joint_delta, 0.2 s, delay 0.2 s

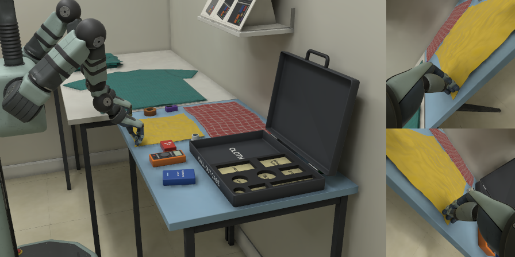R joints 135 4 38 135 46 30 26, 433 -103 813, 7 0 -100, 100 -1 7, 0, tips 12 46 102, 18 40 105, 3 37 105, -10 38 102. L joints 145 -10 21 135 20 30 24, 437 114 812, 6 -1 -100, -100 1 -6, 0, tips 10 -57 95, 16 -28 99, 4 -34 102, -11 -39 102. Torso joints 614. Base. Camera 144 -1671 1484, 29 88 -37, 95 -32 -2

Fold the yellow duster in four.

R505506502497497487490500t507532477i496477487m502488493r500500500 L507508500498495486490500t502521509i502485507m499491504r500497500 B500500500
